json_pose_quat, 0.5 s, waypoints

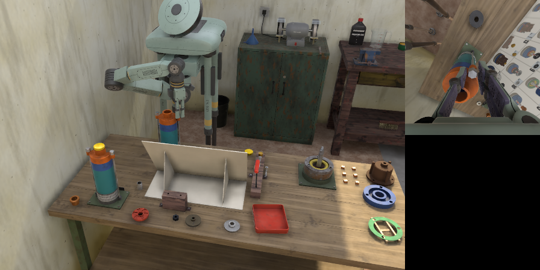R 447 58 287, 0 0 -100, 83 56 0, 25. Base. Camera 1956 509 1142, -83 -18 -53, -21 98 0
{"arm": {"position": [0.447, 0.058, 0.287], "rotation": [0.001, -0.470, -0.883, 0.000], "gripper": 0.025}, "base": [0.000, 0.000, 0.000]}

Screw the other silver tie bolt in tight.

{"arm": {"position": [0.446, 0.055, 0.287], "rotation": [0.001, 0.034, -0.999, 0.000]}}
